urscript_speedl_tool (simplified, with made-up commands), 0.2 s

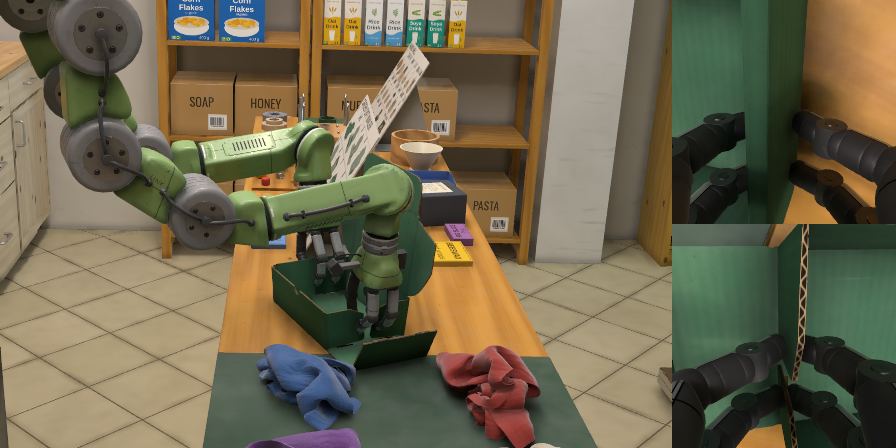R 79 712 1553, -7 99 14, -45 -16 88, 0, tips 18 -4 145, 18 8 146, -18 6 146, -18 -6 145. L -3 718 1769, 12 97 -23, -44 26 86, 14, tips 18 12 145, 18 -18 145, -18 -19 145, -18 10 145. Base. Camera 1592, 1 33 95, 100 -3 0

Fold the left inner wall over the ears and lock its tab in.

right: speedl(in_tool([0.000, -0.002, 0.000, 0.01, 0.00, 0.00]), a=5)
right: rq_move(255)
right: set_thumb([0.000, 0.000, 0.000])
right: set_index([0.000, 0.000, 0.000])
right: set_middle([0.000, 0.000, 0.000])
right: set_ring([0.000, 0.000, 0.000])
left: speedl(in_tool([0.000, -0.002, 0.000, 0.00, 0.00, 0.00]), a=5)
left: rq_move(234)
left: set_thumb([0.001, -0.016, -0.005])
left: set_index([0.000, 0.029, -0.009])
left: set_middle([0.000, 0.031, -0.010])
left: set_ring([0.000, -0.024, -0.011])
set_base([0.000, 0.000, 0.00])
